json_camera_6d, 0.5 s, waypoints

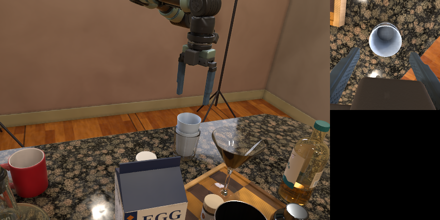R 78 -42 768, -8 88 46, -76 -35 55, 80. Camera 1441, 9 -88 -47
{"arm": {"position": [0.078, -0.042, 0.768], "rotation": [-0.644, 0.305, -0.701, -0.761, -0.353, 0.545], "gripper": 0.080}}

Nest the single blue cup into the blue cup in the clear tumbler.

{"arm": {"position": [0.081, -0.070, 0.753], "rotation": [-0.637, 0.310, -0.706, -0.766, -0.358, 0.534], "gripper": 0.080}}
